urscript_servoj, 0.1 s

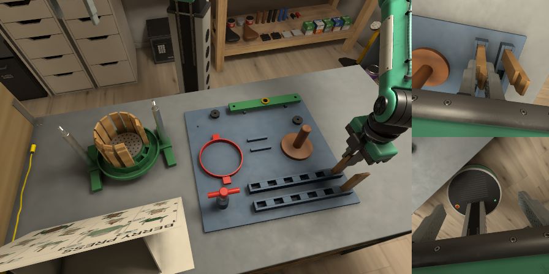R joints 93 42 -80 131 -80 97 -90, 402 -135 330, 0 0 -100, 0 -100 0, 110. L joints 93 79 -117 74 98 -68 -69, 508 696 116, -1 -1 -100, 88 47 -1, 13. Torso joints 758. Base. Camera 922 426 684, -53 -18 -83, -30 95 -2
servoj([1.6273, 0.7320, -1.3986, 2.2933, -1.4002, 1.7000, -1.5651]) # right
rq_move(0) # right
servoj([1.6296, 1.3723, -2.0359, 1.2906, 1.7055, -1.1910, -1.1981]) # left
rq_move(225) # left
set_torso([0.758])
set_base([0.000, 0.000, 0.0000])

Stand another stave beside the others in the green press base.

servoj([1.6385, 1.3773, -2.0308, 1.2970, 1.7003, -1.2038, -1.1950]) # left
rq_move(239) # left
set_base([0.000, 0.000, -0.0003])
